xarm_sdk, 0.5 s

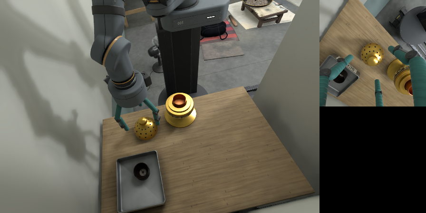R 524 -242 89, -1 0 -100, -100 -2 1, 114. Base. Camera 857 -139 597, -59 -5 -81, 11 98 -14
arm.set_servo_cartesian([524.5, -242.3, 88.8, 179.6, 0.0, -88.7])
arm.set_gripper_position(755)
base.move(0.0, 0.0, 0.0)

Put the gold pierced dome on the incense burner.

arm.set_servo_cartesian([523.6, -243.3, 19.4, 179.6, 0.0, -88.8])
base.move(0.0, 0.1, 0.0)
